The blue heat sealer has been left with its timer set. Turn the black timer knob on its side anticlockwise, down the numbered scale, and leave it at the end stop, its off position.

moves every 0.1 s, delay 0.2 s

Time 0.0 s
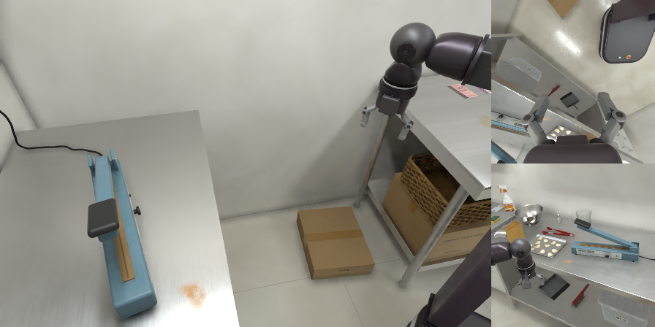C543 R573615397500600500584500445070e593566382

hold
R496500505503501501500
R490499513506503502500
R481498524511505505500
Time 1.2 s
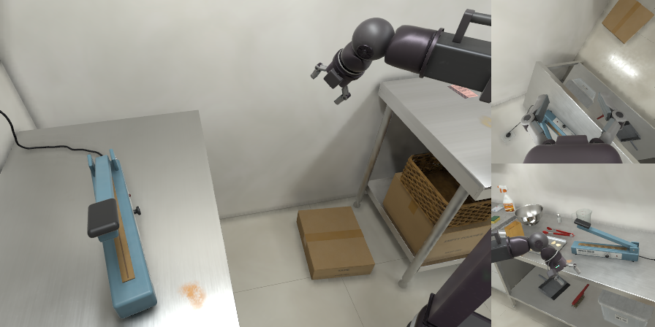C543 R543606430475580555565556448070e578566389

R444460525521494520500
R442459517520491520500
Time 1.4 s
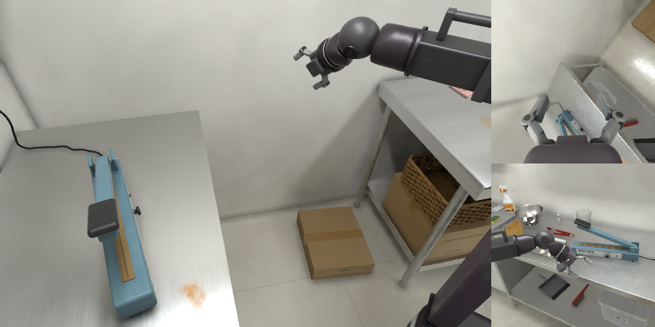C543 R532599437464566566556572459070e572567391

R441458509519488520465
R440459501518485520500
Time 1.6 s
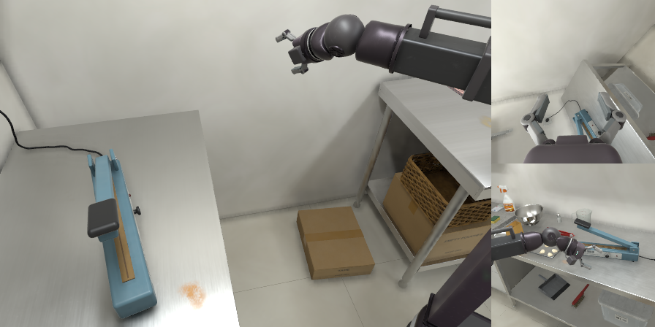C543 R520590442452549573547584473070e566566393

R440460494517482519500
R446466488513481515500
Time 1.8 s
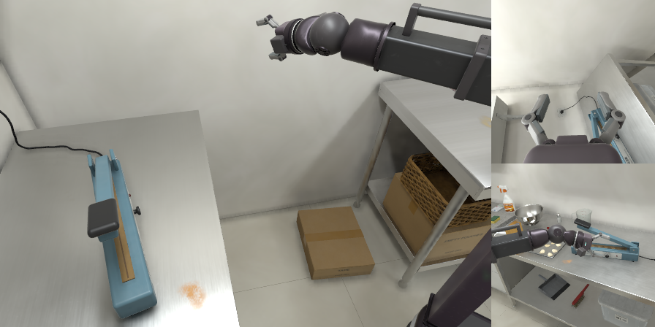C543 R507582444440532573536593489066e560566395

R454473484510482512500
R461478482508483510500
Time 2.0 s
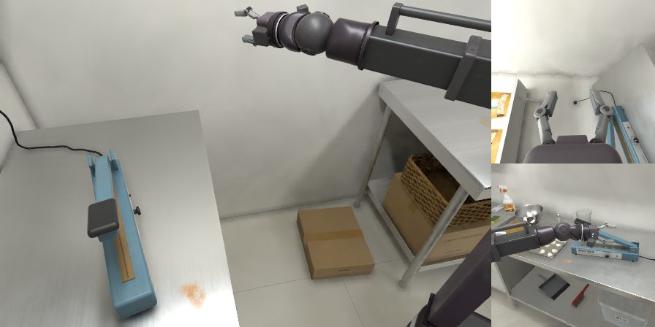C543 R497576443430519569527596501049e553567396

R467483483507485508500
R476489486505488505500
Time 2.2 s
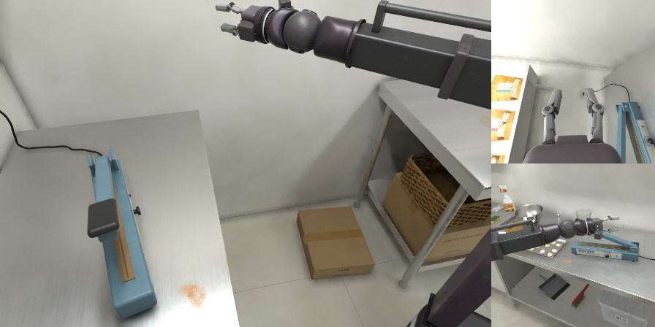C543 R487570440420508560518598511035e548566398

R482493487503489503500
R484495487502490502500
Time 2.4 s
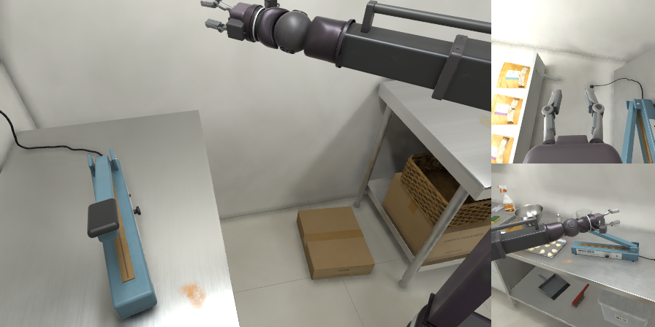C543 R478566435413499549509598518035e543566398

R484494488502491502500
R484494488502491502500
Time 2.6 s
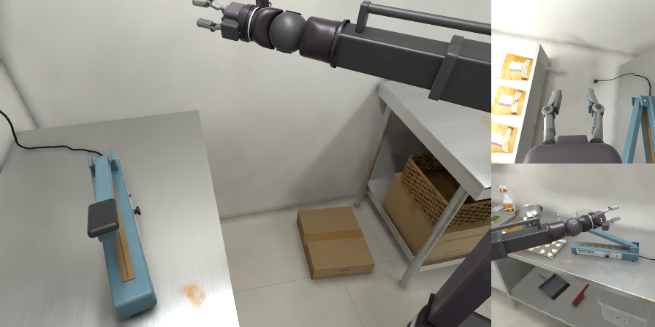C543 R475565432409496542505598521035e541567399

R483494486502490502500
R474495475503483502500
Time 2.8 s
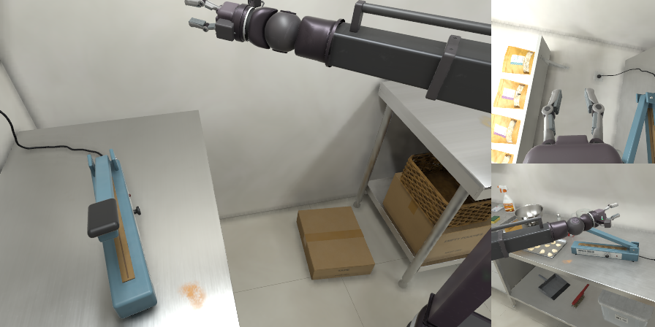C543 R472564430408494538503597522035e539567400

R464498462504474501500
R461504453503469498500
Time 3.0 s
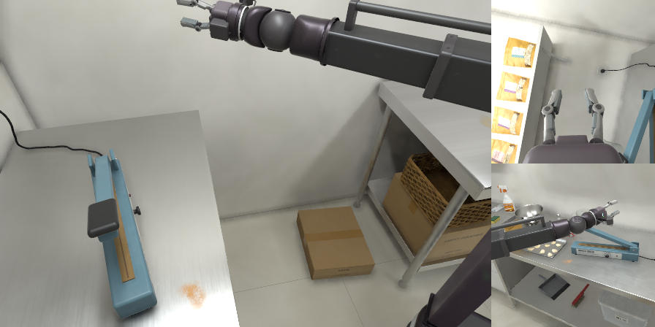C543 R469563428405493531500597524035e537566400

R465510451502468494500
R474514456501472492500
